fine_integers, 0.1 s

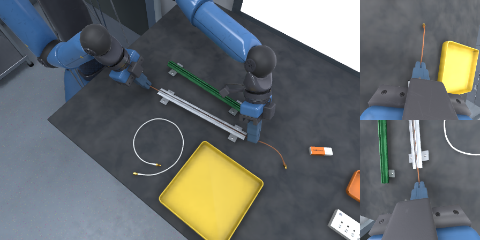R 469 -44 25, 29 34 -90, 33 -91 -24, 1. L 825 58 32, 44 -30 -84, 8 -92 37, 1. Camera 873 -288 705, -31 31 -90, 70 72 1
46877,-4360,2460,-27677,-4221,-4948,107,82501,5754,3247,27094,2277,6109,108

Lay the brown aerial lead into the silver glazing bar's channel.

46793,-4376,2230,-27682,-4240,-4920,0,82516,5740,3204,27097,2283,6158,7
